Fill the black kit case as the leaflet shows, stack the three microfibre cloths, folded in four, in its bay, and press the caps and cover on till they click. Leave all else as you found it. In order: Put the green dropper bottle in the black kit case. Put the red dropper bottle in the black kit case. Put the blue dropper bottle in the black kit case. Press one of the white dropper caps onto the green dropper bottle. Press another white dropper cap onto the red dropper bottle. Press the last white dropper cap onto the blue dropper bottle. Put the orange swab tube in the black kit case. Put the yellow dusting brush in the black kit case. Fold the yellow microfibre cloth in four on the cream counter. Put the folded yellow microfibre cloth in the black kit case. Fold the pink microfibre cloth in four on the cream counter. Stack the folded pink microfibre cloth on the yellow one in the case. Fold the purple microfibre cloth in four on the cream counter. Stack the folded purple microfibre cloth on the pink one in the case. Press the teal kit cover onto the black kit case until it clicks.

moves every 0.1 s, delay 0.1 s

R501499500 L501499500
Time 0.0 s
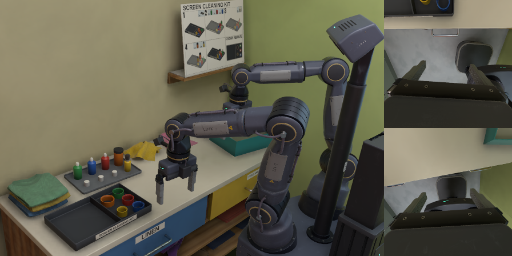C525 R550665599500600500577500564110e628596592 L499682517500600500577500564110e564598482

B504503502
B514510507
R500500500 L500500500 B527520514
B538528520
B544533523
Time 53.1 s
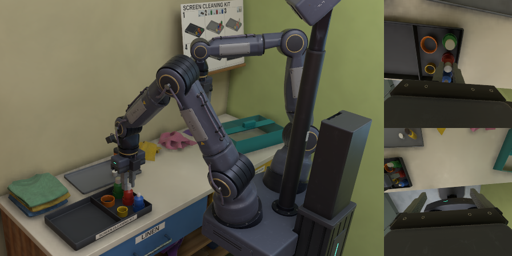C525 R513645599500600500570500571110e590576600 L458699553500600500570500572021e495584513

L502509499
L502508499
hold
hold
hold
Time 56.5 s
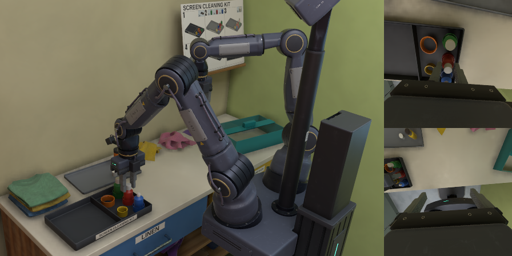C525 R512645599500600500570500571110e590576600 L458700553500600500570500572030e495584513

L501486500
L502486500
hold
L501496500
L501499500
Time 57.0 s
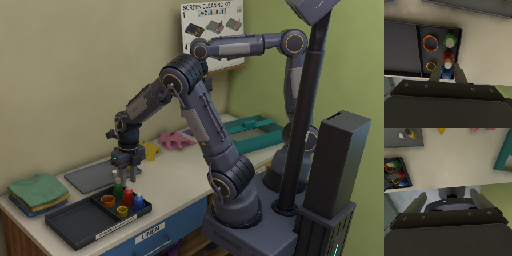C525 R512645599500600500570500571110e590576600 L458695553500600500570500572030e498583511

L501499500500500501470
hold
L501499500500500500500
hold
hold
hold
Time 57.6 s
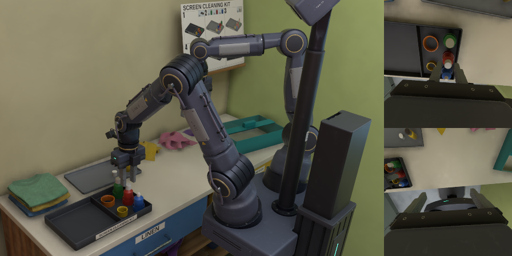C525 R512645599500600500570500571110e590576600 L458695553500600500570500572030e498583511

hold
hold
hold
hold
hold
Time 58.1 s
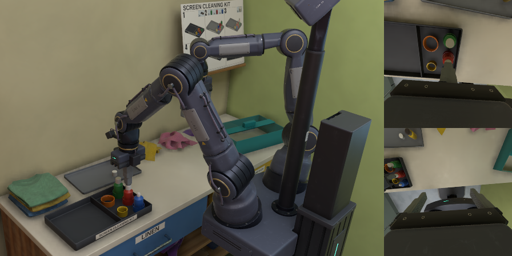C525 R512645599500600500570500571110e590576600 L458695553500600500570500572000e498583511

hold
L501500500
L501501500
L501503500
L501504499
L502505499
L502507499
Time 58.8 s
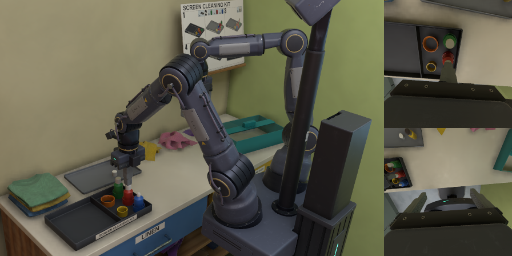C525 R513645599500600500570500571110e590576600 L458695553500600500570500572000e497583511

L501510499
L501512499
L501513499
L502515499
L502516499
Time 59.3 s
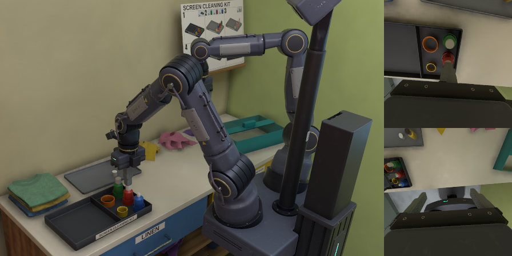C525 R513645599500600500570500571110e590576600 L458696553499600500570501572000e497583512

hold
L501517499
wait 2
L502512499
L502507499
L501502499
L501498499500500500531
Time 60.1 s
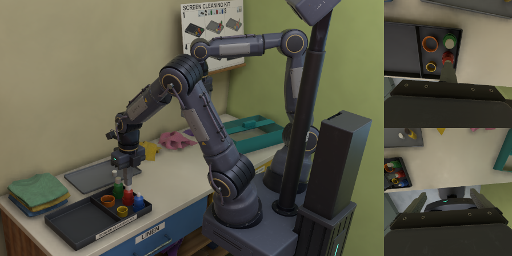C525 R513645599500600500570500571110e590576600 L458696553500600499570501572000e497583512

L502497499
hold
hold
hold
hold
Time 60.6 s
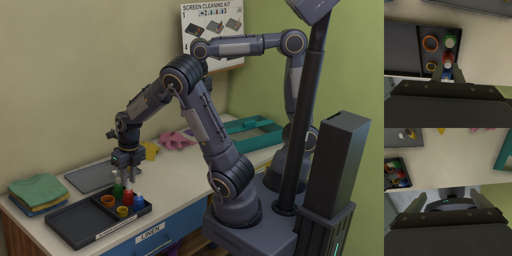C525 R512645599500600500570500571110e590576600 L458695553500600499570501572031e498583511

L501500500
L501504500
L501508500
L501510500
L501509500
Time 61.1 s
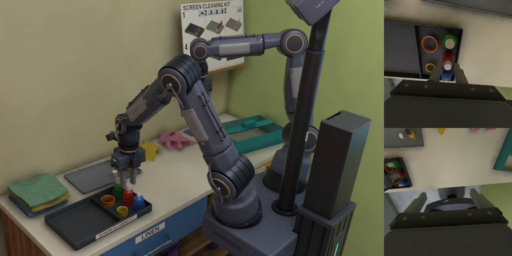C525 R512645599500600500570500571110e590576600 L458698553500600499570501572031e496584513

L501506499
hold
hold
L501499500500500500469
hold
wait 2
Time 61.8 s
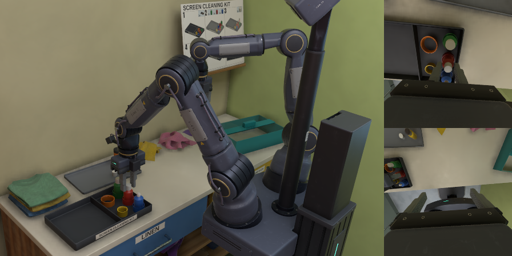C525 R512645599500600500570500571110e590576600 L458700553500600499570501572025e495584513

hold
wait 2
L501498500
L501497500
L501496500
L502496500
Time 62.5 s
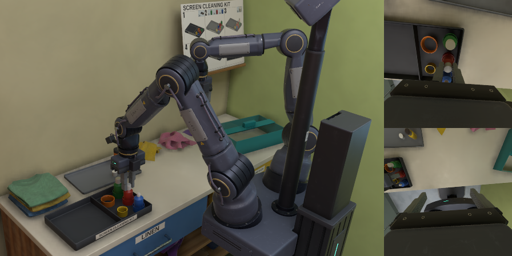C525 R512645599500600500570500571110e590576600 L458699553500600499570501572020e496584513

hold
hold
L501499500
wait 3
L501501500
L501502500
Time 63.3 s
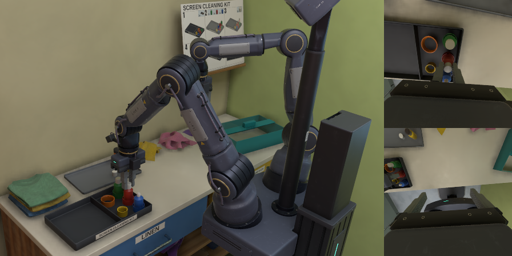C525 R512645599500600500570500571110e590576600 L458698553500600499570501572020e496584513

L501503500
L501502500501500500514
hold
L501500499
hold
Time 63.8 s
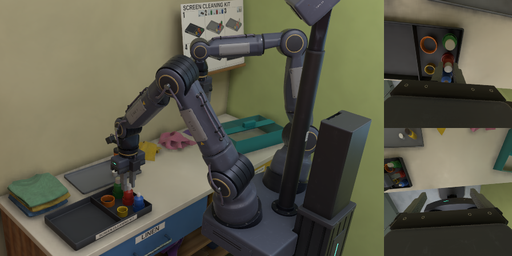C525 R512645599500600500570500571110e590576600 L458700553500600500570500572035e495584513

hold
hold
L501492501
L500486501
L500483502
L499485503
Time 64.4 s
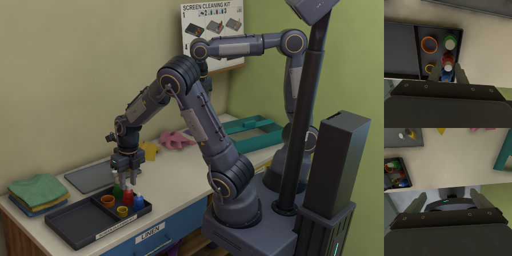C525 R512645599500600500570500571110e590576600 L458696553500600500570500572034e497583511

L497489508
L495496513
L492499521
L488499528
L487499533e484512521
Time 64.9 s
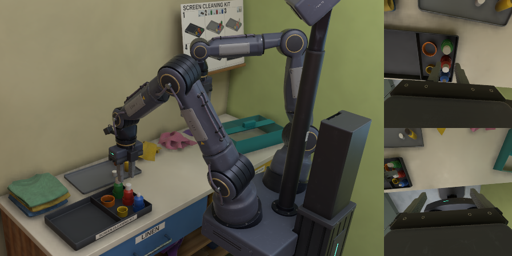C525 R512645599500600500570500571110e590576600 L454693560500600500570500572034e494585516

L487500536e484513523
L488500533e486513523
L488499532e488513523
L490501529500500501500e489513522
L491504529
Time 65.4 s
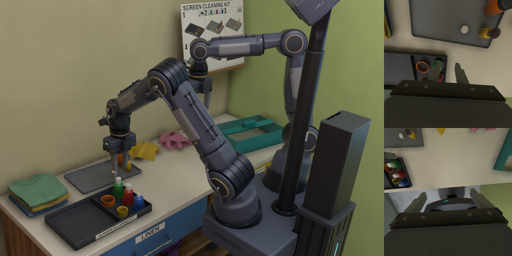C525 R512645599500600500570500571110e590576600 L447693577500600500570500572034e487592528

L491509528
L491513529
L493515527
L494516524
L495515518
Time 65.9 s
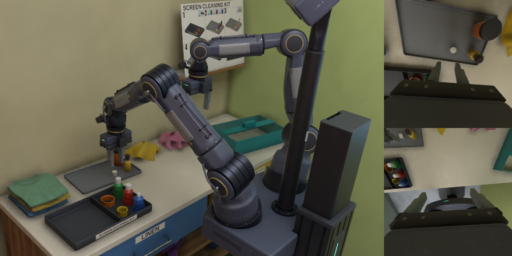C525 R512645599500600500570500571110e590576600 L442699592500600499570501572034e482601540

L497514512
L499513506
L499513503
L499513501
L500513501
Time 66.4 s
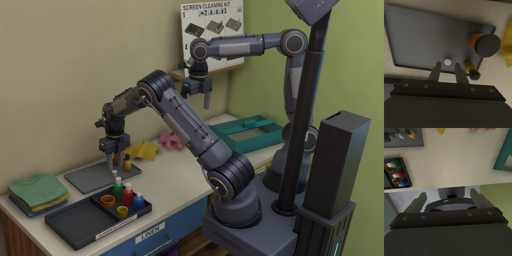C525 R513645599500600500570500571110e590576600 L440707597500600500570501572034e479606544

L500512500
L500511500
L500508500
L501505500
hold
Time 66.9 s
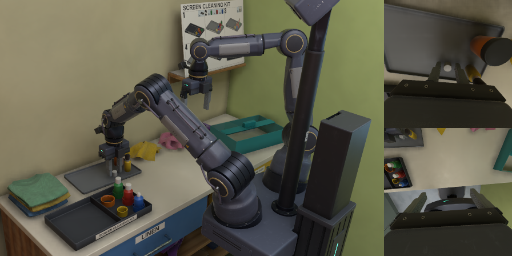C525 R512645599500600500570500571110e590576600 L439713597500600500570500572034e478609546

hold
hold
L501499500500500500466
hold
hold
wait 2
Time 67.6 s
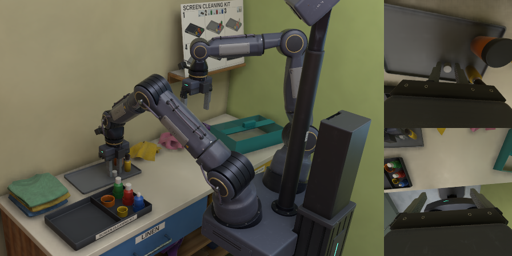C525 R512645599500600500570500571110e590576600 L439714597500600500570500572021e478609546

hold
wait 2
L501497499
L501494499
L502488499
L503483499
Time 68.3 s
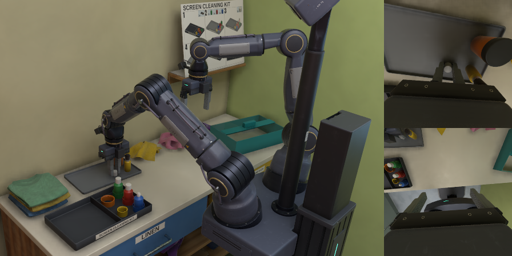C525 R512645599500600500570500571110e590576600 L439712597500600500570500572021e478608545

L503480498
L503479497
L504480495
L505480492
L507480487
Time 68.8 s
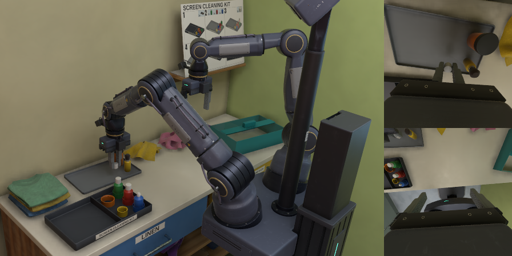C525 R512645599500600500570500571110e590576600 L441702596500600500570500572021e481602541

L510480481
L511479477
L512481474
L513484472
L513489472
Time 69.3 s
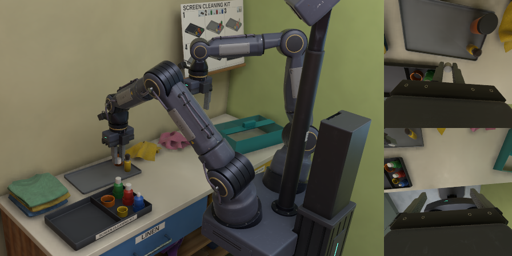C525 R513645599500600500570500571110e590576600 L446692585499600500570500572021e488592530

L514493473
L514497472
L515499471
L516500470
L517500469
